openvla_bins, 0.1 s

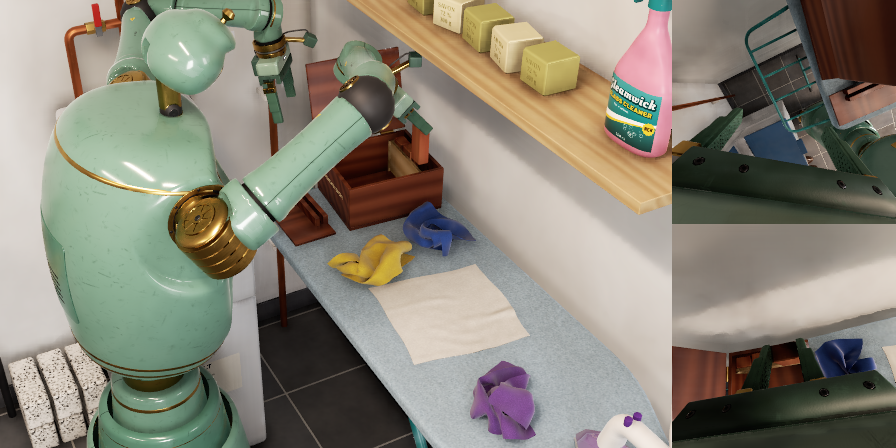R 169 -201 1921, 62 45 64, 41 51 -75, 34. L -112 -258 2069, 18 82 54, -18 57 -80, 110. Base. Camera 2016, -1 -82 -58

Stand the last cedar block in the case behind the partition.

132 128 127 128 129 129 39 128 128 128 128 128 128 255 128 128 128
